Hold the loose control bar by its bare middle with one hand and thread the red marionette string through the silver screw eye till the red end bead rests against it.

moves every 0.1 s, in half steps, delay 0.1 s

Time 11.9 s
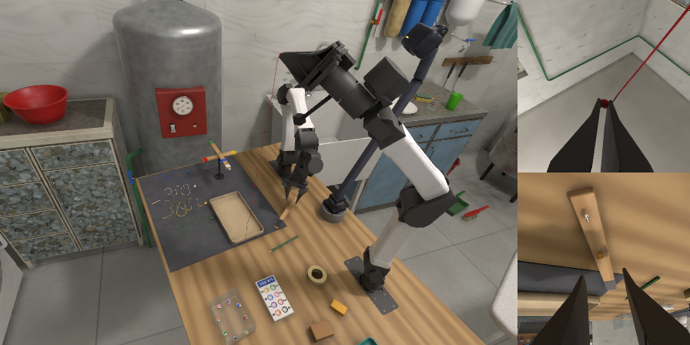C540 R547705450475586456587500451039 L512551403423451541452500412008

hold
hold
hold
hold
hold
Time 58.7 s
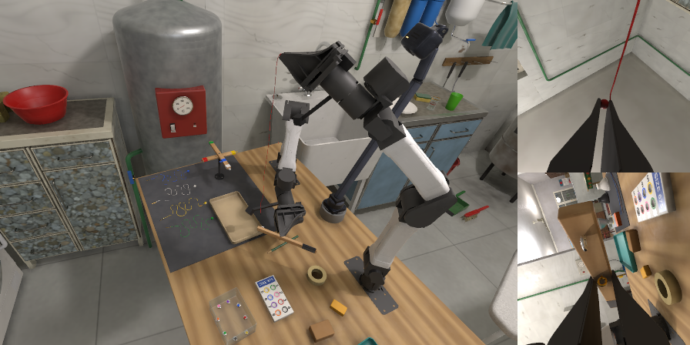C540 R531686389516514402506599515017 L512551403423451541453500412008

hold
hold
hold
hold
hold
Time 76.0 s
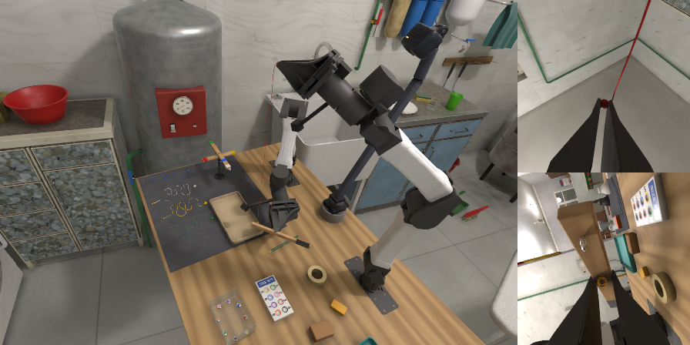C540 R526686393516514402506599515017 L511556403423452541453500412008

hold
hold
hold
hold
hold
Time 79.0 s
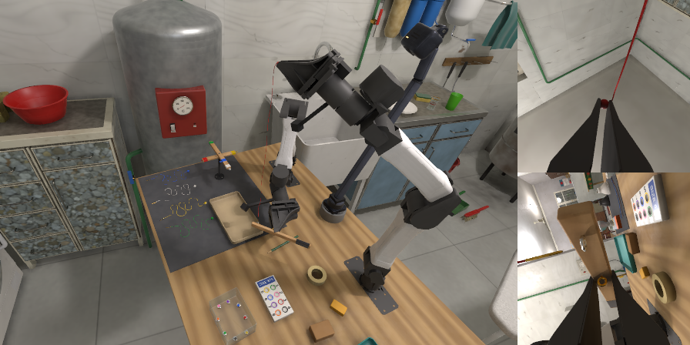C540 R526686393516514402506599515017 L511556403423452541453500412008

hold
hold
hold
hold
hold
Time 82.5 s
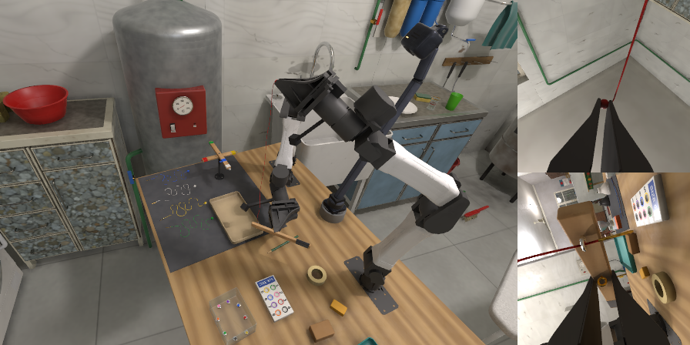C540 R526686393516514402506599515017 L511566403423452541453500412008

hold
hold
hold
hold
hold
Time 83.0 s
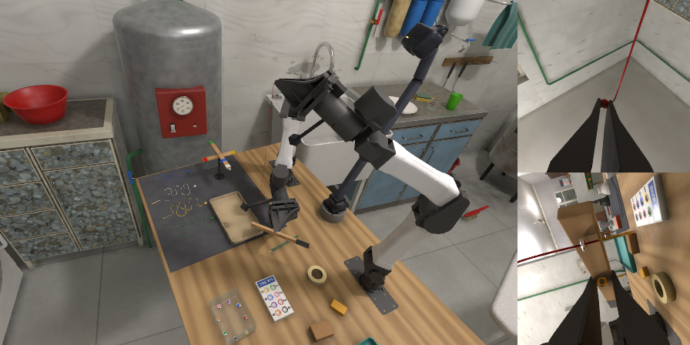C540 R526686393516514402506599515017 L511566403423452541453500412008

hold
hold
hold
hold
hold
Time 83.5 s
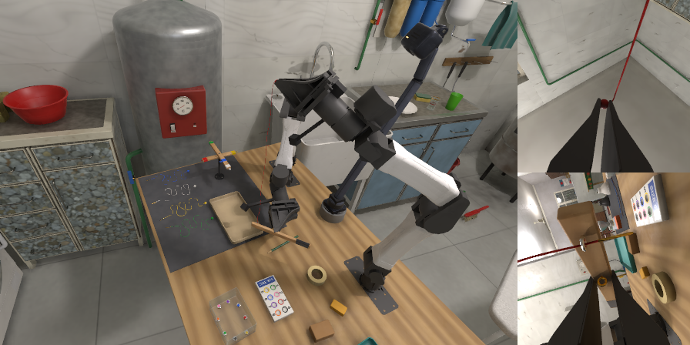C540 R526686393516514402506599515017 L511566403423452541453500412008

hold
hold
hold
hold
hold
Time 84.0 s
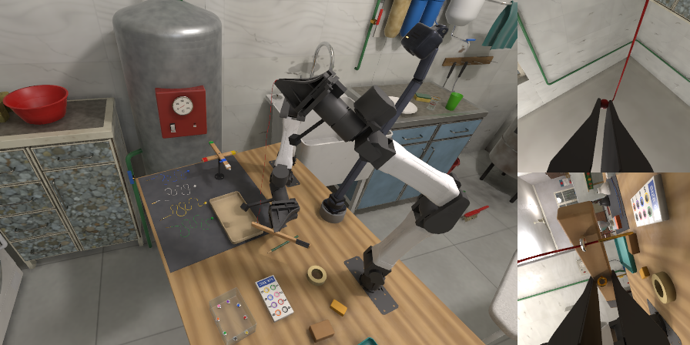C540 R526686393516514402506599515017 L511566403423452541453500412008

hold
hold
hold
R500480503 L504498499
R500474503492498503500 L504500499
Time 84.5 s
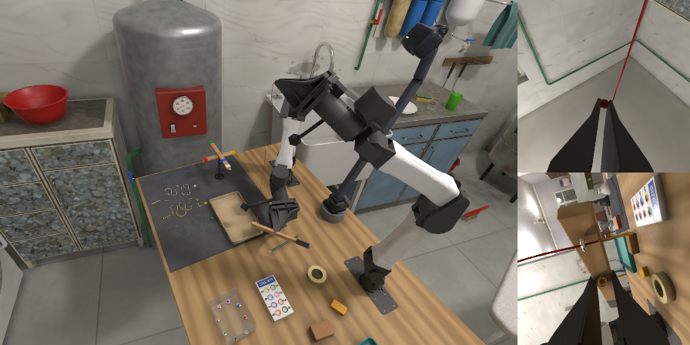C540 R526686393516514402506599515017 L511566403423452541453500412008

R501466504492496503500 L505500496
R501460504494494505500 L506502498
R501454504494492505500 L507502500
R501450504492492503500 L506502498
R500446503492492503500 L505502496
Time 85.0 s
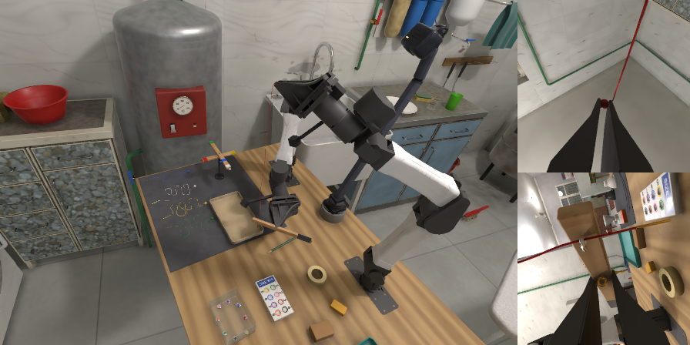C540 R527680395520512403505599513017 L511567403423452541453500412008

R500440500491492504500 L504502499
R500438500491492504500 L504504499
R501440502491492504500 L506504498
R501442504492492503500 L506502498
R501444504492492503500 L506500498
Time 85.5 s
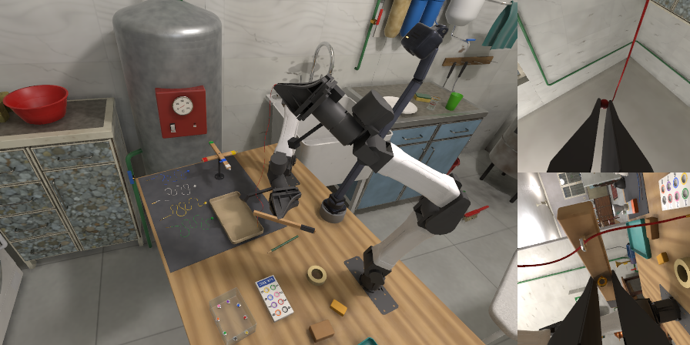C540 R527671395525509404504599510017 L511568403423452541453500412008

R502442503491492504500 L506500498
R503442500491492504500 L506502498
R501442502491492504500 L506502498
R500442503491492504500 L506502498
R498444504491492504500 L506502498
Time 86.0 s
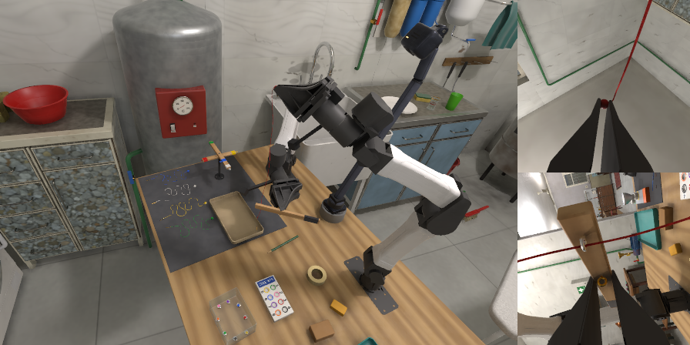C540 R528662396531506405503600507017 L511569403423452541453500412008

R498444504491492504500 L506504498
R499444506491492504500 L505504496
R499442506491492504500 L506504498
R499442506491492504500 L506504498
R499442506491494504500 L506504498
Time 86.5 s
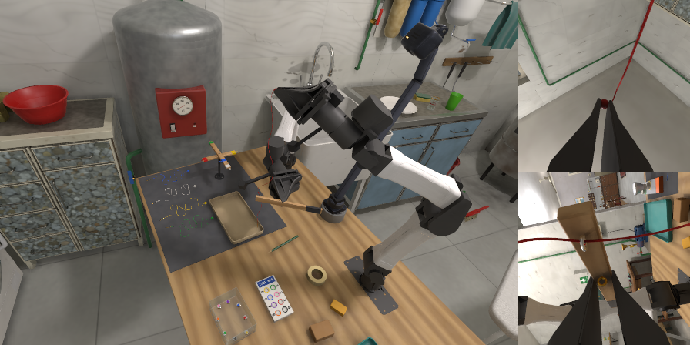C540 R528654397537503407502600504017 L511571403423452541453500412008

R501452504492496503500 L505502496
R501462504492496503500
R500472503
hold
hold
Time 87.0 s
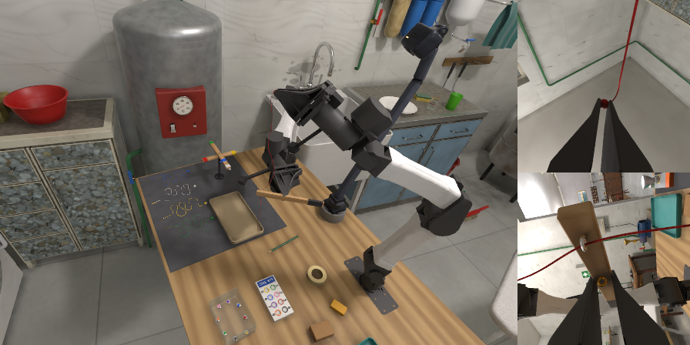C540 R528649398539501408501600501017 L511572403423452541453500412008

hold
hold
hold
hold
hold
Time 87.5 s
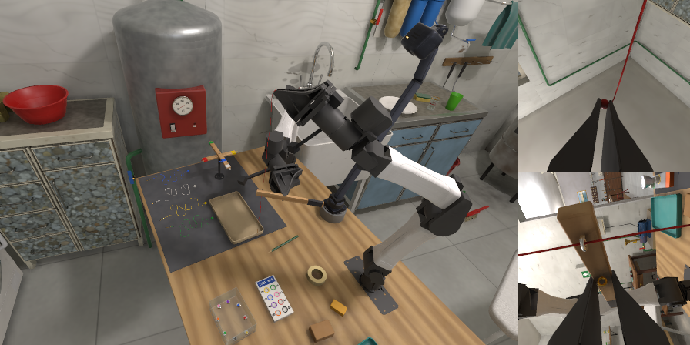C540 R528649398539501408501600501017 L511572403423452541453500412008

hold
hold
hold
hold
hold
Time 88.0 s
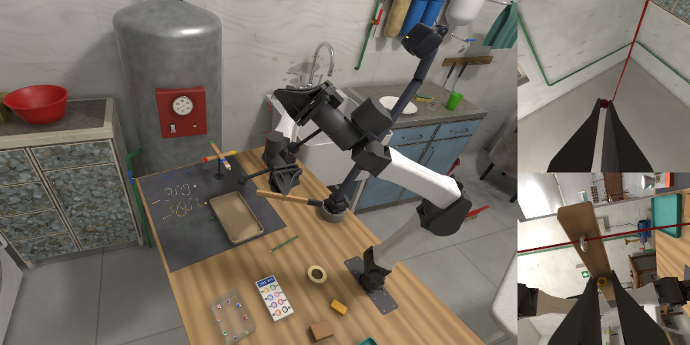C540 R528649398539501408501600501017 L511572403423452541453500412008

hold
hold
hold
hold
hold
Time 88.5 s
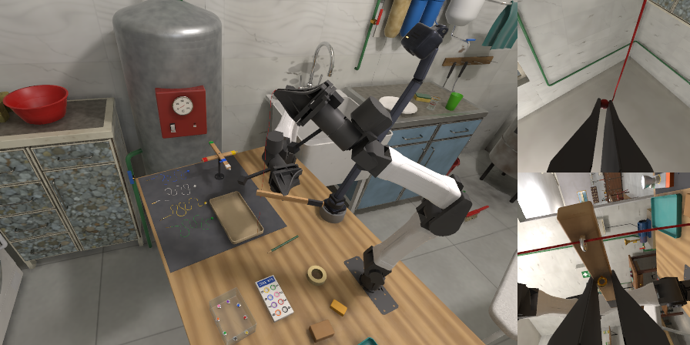C540 R528649398539501408501600501017 L511572403423452541453500412008

hold
hold
hold
hold
hold
hold
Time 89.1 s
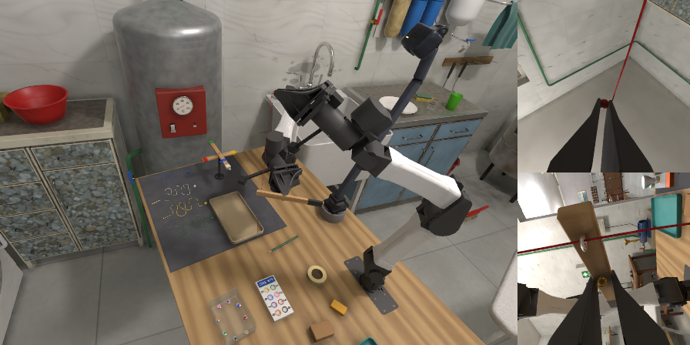C540 R528649398539501408501600501017 L511572403423452541453500412008

hold
hold
hold
hold
hold
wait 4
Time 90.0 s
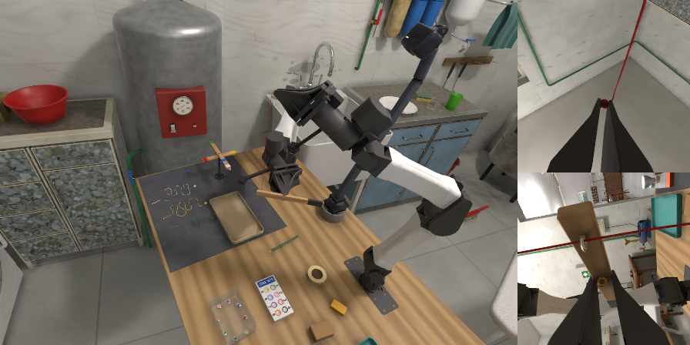C540 R528649398539501408501600501017 L511572403423452541453500412008

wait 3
L491504494500500500500
L472512493498500497500
L442530486496500491500
L416544480492502486500
L397554475490502483500
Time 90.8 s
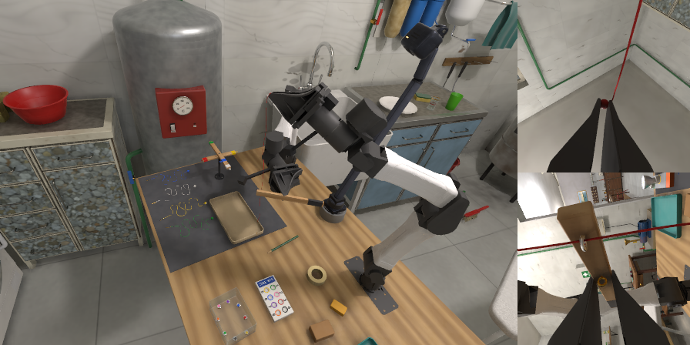C540 R528649398539501408501600501017 L507574402421455542453500412008

L392556475490502480500
L391556474490502480500
L393558473490500480500
L391564471489500478500
L393572473488500477500
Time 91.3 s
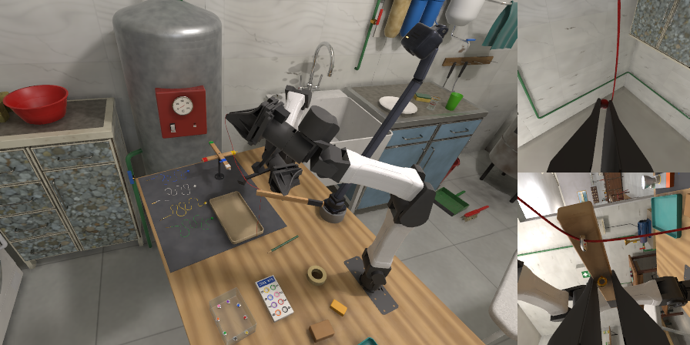C540 R528649398539501408501600501017 L482587397416471546452499412008

L398584473487500475500
L407594475487500475500
L421602477487500472500
L435606479486498471500
L448616481483498470500
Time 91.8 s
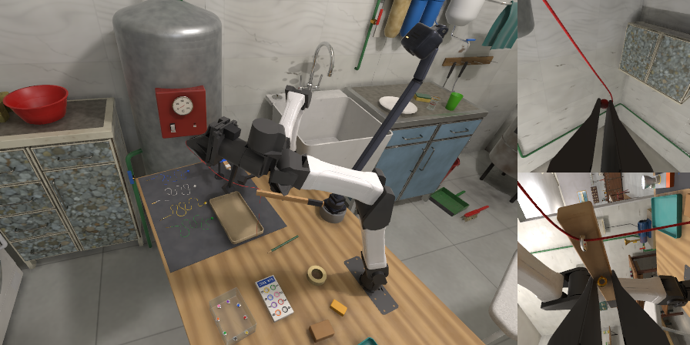C540 R528649398539501408501600501017 L461605392413491548452500412008

L457624482483498470500
L461634484483498470500
L463638487485496469500
L469638488483496468500
L476634488482496469500
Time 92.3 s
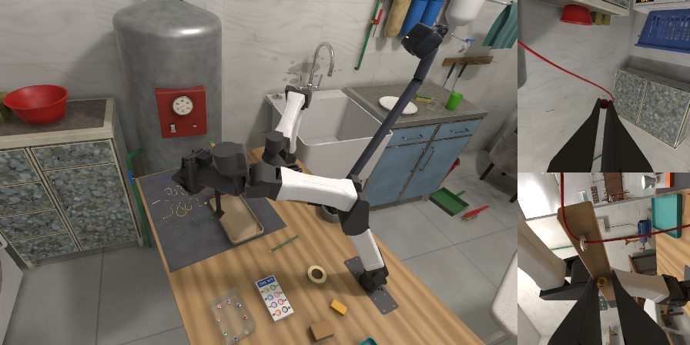C540 R528649398539501408501600501017 L451634390413518546453500412008

L488628491482498469500
L502624496483500470500
L516622505483502470500
L530622513482504469500
L542632516482504466500
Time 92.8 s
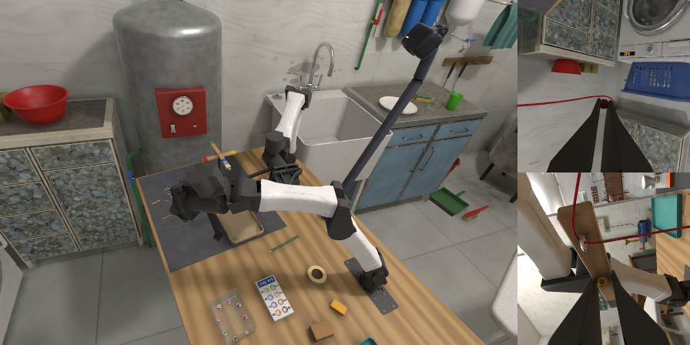C540 R528649398539501408501600501017 L449660387419543541454498411008

L551636515483504463500
L557636513483504463500
L554622512483504468500
L550618513483504470500
L551620512483504468500
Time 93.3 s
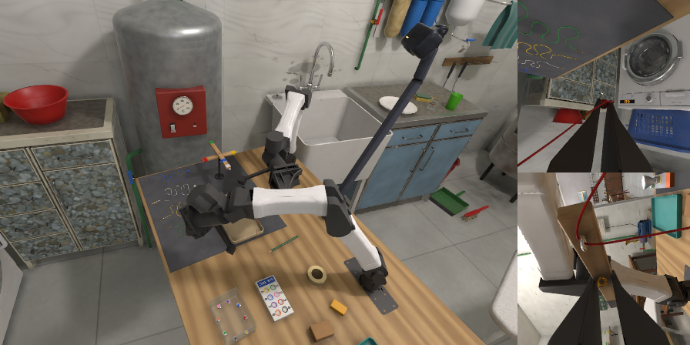C540 R528649398539501408501600501017 L459688390434566535452499412008

L547616513486504471500
L541606512489504476500
L530588507492502483500
L515570504
L507552502
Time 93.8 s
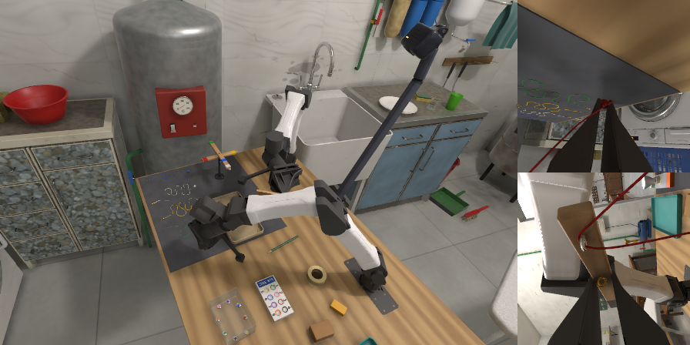C540 R528649398539501408501600501017 L468708392447579530450499413008

L504538505
L504528505
L502522503498502497516
hold
hold
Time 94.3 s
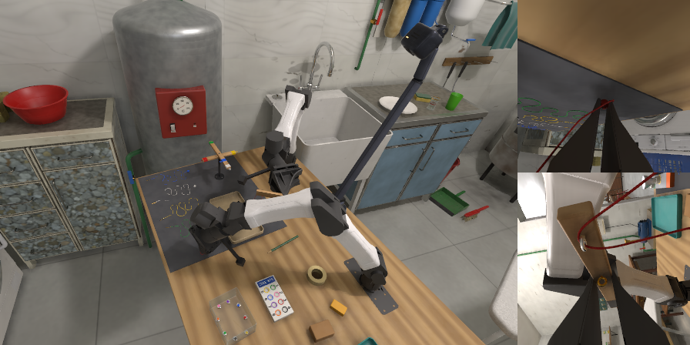C540 R528649398539501408501600501017 L468712392448580530450499413015

hold
hold
hold
hold
hold
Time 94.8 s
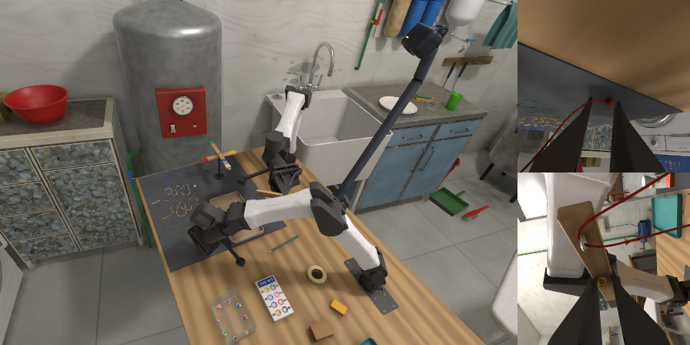C540 R528649398539501408501600501017 L468713392448580530450500413024

hold
hold
hold
hold
hold
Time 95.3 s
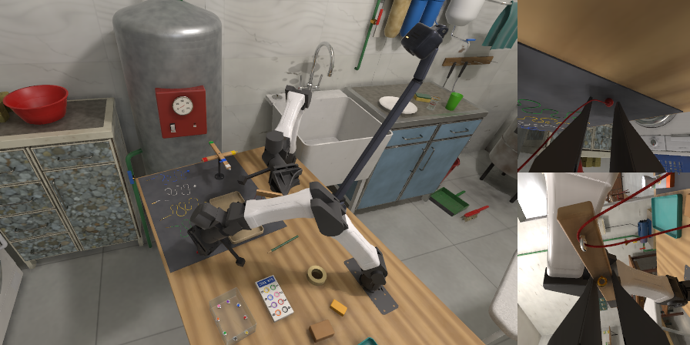C540 R528649398539501408501600501017 L468713392448580530450500413024

L509512498
L516502491
L528484481
L539458469
L543432458501502504500
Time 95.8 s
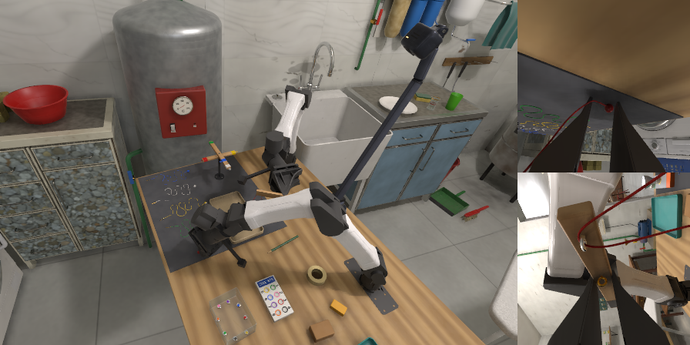C540 R528649398539501408501600501017 L470714390450581529450500414024

L545418454504502509500
L550422460508504514500
L553432471513506518503
L557444483518510524503
L557450490521512529500
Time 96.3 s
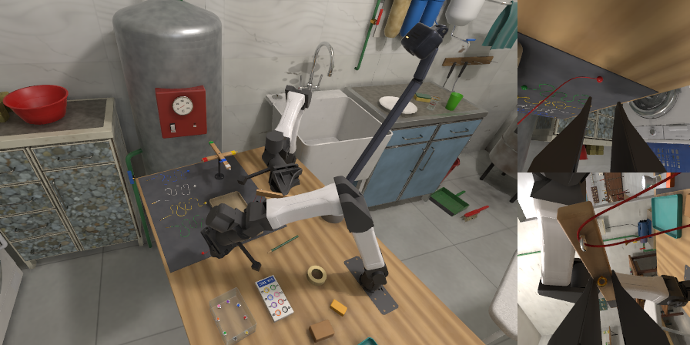C540 R528649398539501408501600501017 L481700382445577534448500415027

L558452494523512531500
L554450495524512532500
L552448493524512532500
L553448491525512534503
L554448492525512534500
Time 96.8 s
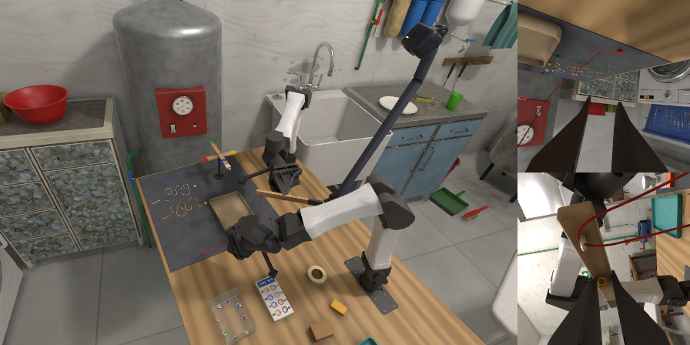C540 R528649398539501408501600501017 L493690380434555551440503420027

L555448494524512532500
L555450497523512531500
L553454498524514529500
L550462507522516526500
L545470521519520523500
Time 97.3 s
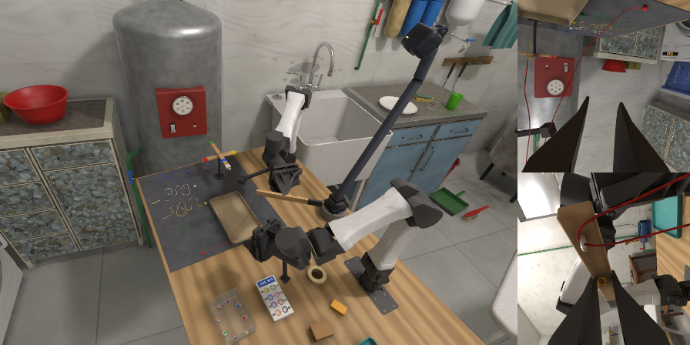C540 R528649398539501408501600501017 L505678379429526566432501426030

L535480541519524518500
L528488554515528514500
L519498563513530510500
L515508571512532506500
L514516562508528501500
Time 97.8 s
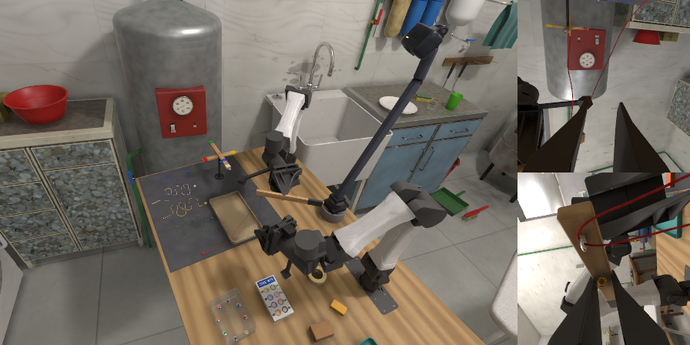C540 R528649398539501408501600501017 L512673388440506580420498440030

L512516543504518499500
hold
L507510512502506499500
hold
hold
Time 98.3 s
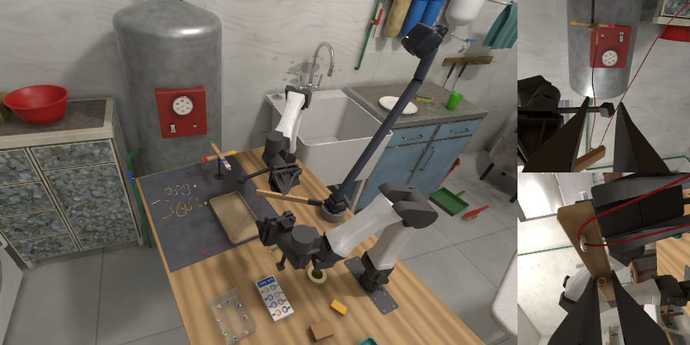C540 R528648398539501408501600501017 L513674396451501587413498451030

hold
hold
hold
L508510514
L509512523
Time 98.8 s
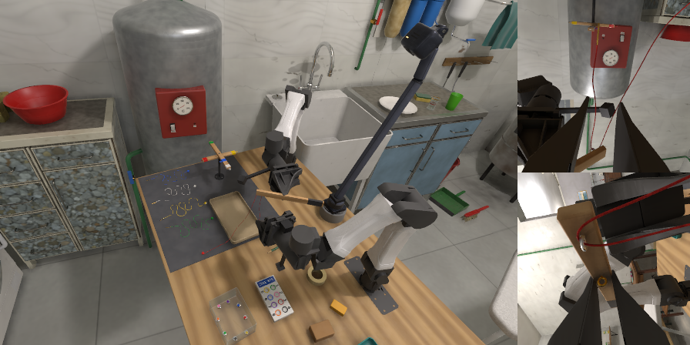C540 R528648398539501408501600501017 L513674396451501587413498451030

L509514533
L504514539
L495510544
L488508541
L487506532
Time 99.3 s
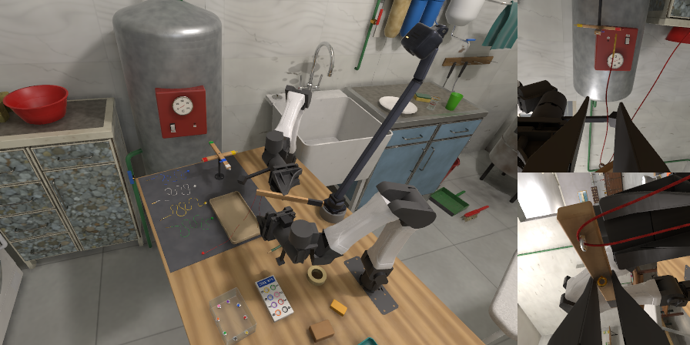C540 R528648398539501408501600501017 L513676403452501588412498452030

L487502520
L488496511
hold
hold
L492494503501500502470
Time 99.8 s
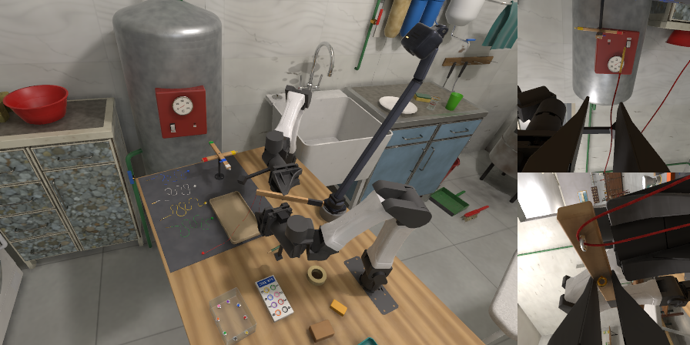C540 R528648398539501408501600501017 L512677407452502588412500452030

hold
hold
hold
hold
hold
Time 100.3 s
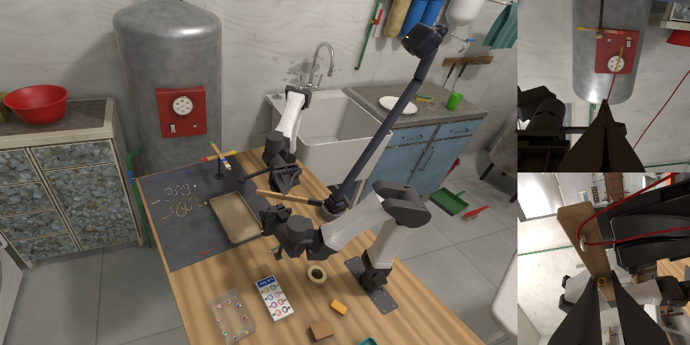C540 R528648398539501408501600501017 L512677407452502588412500452000

hold
hold
hold
hold
hold
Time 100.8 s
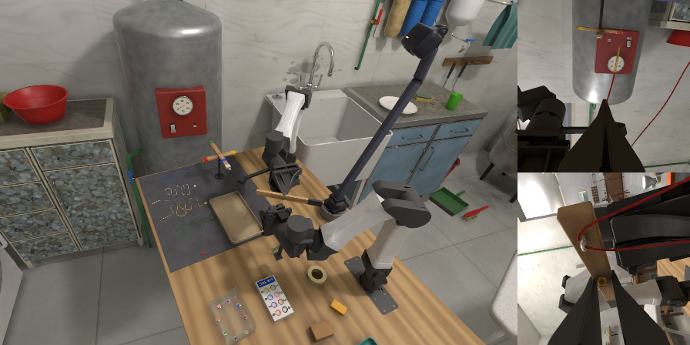C540 R528648398539501408501600501017 L512677407452502588412500452000

hold
hold
hold
hold
hold
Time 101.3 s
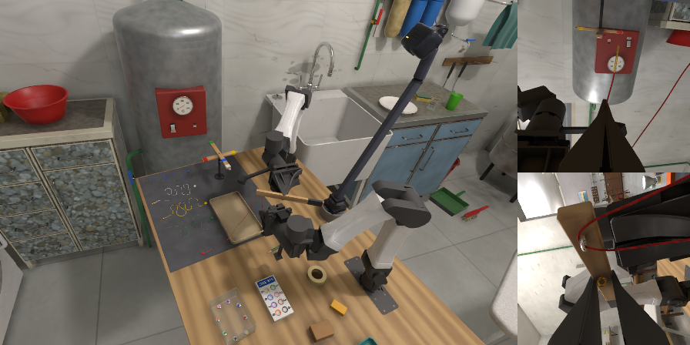C540 R528648398539501408501600501017 L512677407452502588412500452000

hold
hold
hold
hold
hold
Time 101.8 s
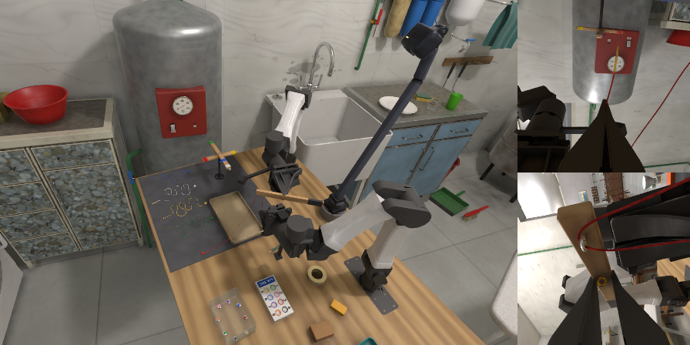C540 R528648398539501408501600501017 L512677407452502588412500452000

hold
hold
hold
hold
hold
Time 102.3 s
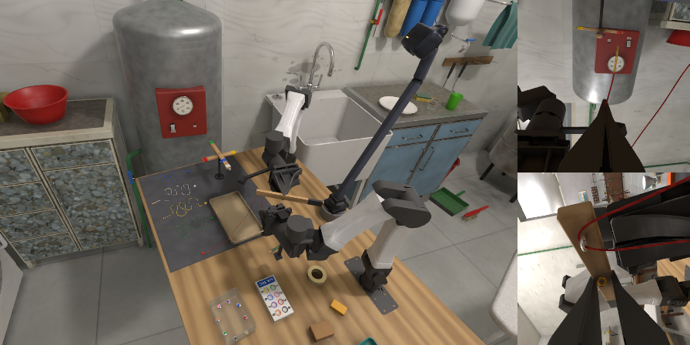C540 R528648398539501408501600501017 L512677407452502588412500452000

hold
hold
hold
hold
hold
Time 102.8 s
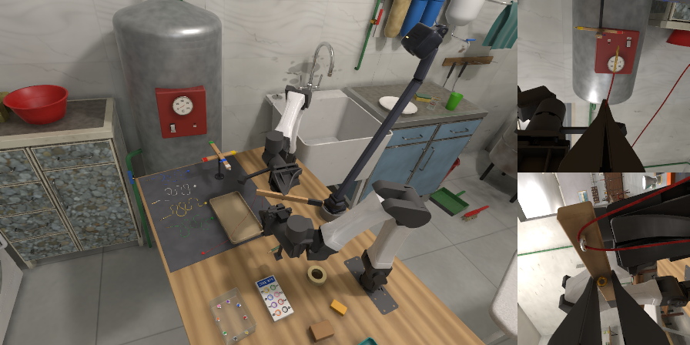C540 R528648398539501408501600501017 L512677407452502588412500452000

hold
hold
hold
hold
hold
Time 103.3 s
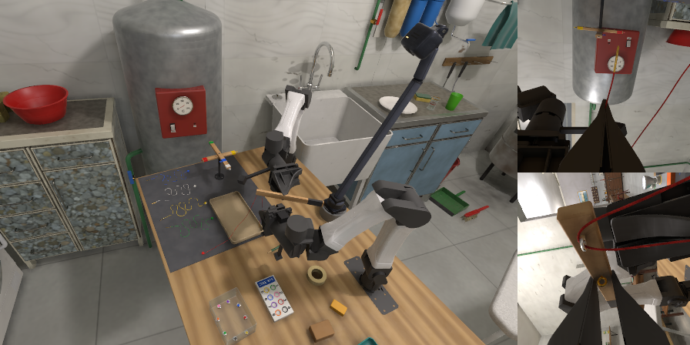C540 R528648398539501408501600501017 L512677407452502588412500452000

hold
hold
hold
hold
hold
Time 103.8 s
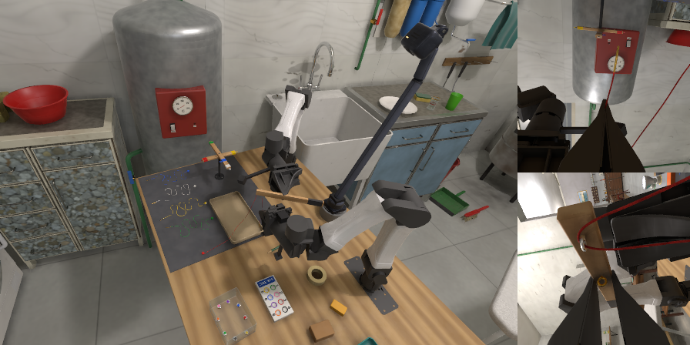C540 R528648398539501408501600501017 L512677407452502588412500452000

hold
hold
hold
hold
hold
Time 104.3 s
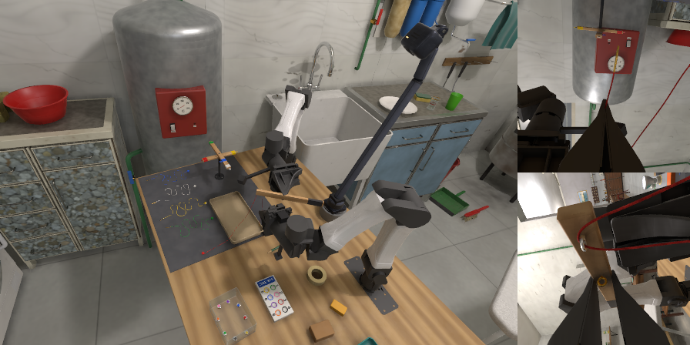C540 R528648398539500408501600501017 L512677407452502588412500452000

hold
hold
hold
hold
hold
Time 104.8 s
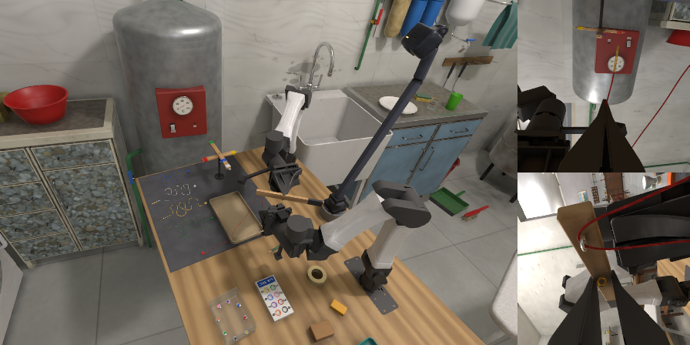C540 R528648398539500408501600501017 L512677407452502588412500452000

hold
L497496500499496498500
L502500496498490497500
L512502489494482492500
L523506481490474490500
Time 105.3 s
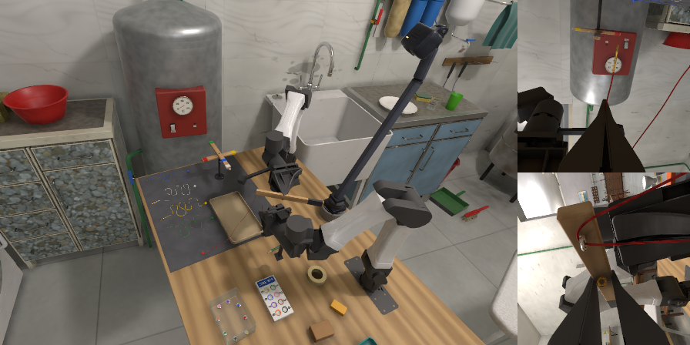C540 R528648398539500408501600501017 L512678407450503586414501450000

L529512476489468486500
L531518475488466484500
L531524475487466482500
L534528472487466482500
L536528471488466481500
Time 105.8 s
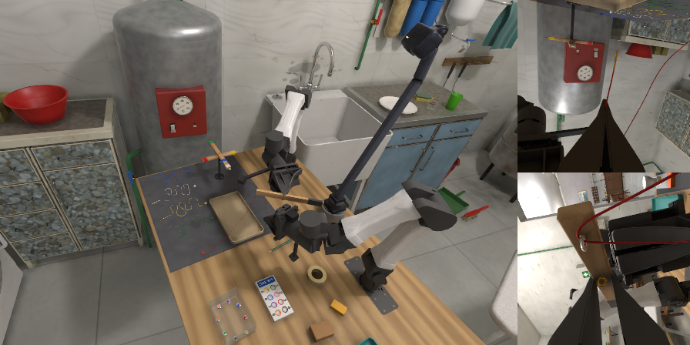C540 R528648398539500408501600501017 L517679401431516571429504430000

L537528470488464481500
L536526468486464481500
R501482504 L536528468487464480500
R499476508 L536530468487464480500
R498466517 L540532470489464478500
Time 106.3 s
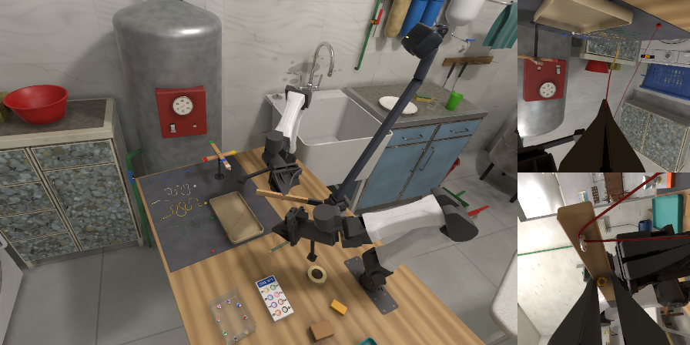C540 R528648398539500408501600501017 L524684393417532546452503412000

R494448529 L540530470488466481500
R491430539 L537526470490468483500
R491416544 L531522477492476486500
R491412549 L522518486496484488500
R491412552 L515514494497490492500
